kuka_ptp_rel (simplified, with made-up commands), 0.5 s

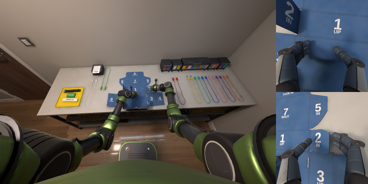R joints 4 21 59 60 -69 48, 686 -144 838, 55 20 -81, 15 -98 -14, 54, tips 0 -36 146, 12 35 146, -12 36 147. L joints -15 9 77 33 -54 86, 609 63 822, 47 10 -88, 8 -99 -7, 60, tips 0 40 145, 12 -38 147, -12 -38 146. Torso joints 704. Base. Head 0 58. Camera 96 0 1696, 53 0 -85, 0 -100 0

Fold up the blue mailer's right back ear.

R: PTP_REL {A1 -7.38, A2 -1.71, A3 7.83, A4 -3.04, A5 2.98, A6 9.92}
R: GRIP(42.8)
R: SET_thumb({thumb_x 0.0, thumb_y 7.8, thumb_z -1.6})
R: SET_index({index_x 0.0, index_y -4.5, index_z -0.2})
R: SET_middle({middle_x 0.0, middle_y -4.7, middle_z -0.7})
L: PTP_REL {A1 0.10, A2 0.08, A3 -0.14, A4 0.12, A5 -0.03, A6 -0.14}
L: GRIP(70.8)
L: SET_middle({middle_x 0.0, middle_y -1.4, middle_z 0.7})
SET_base({forward 0.0, left 0.0, turn_left -0.07})
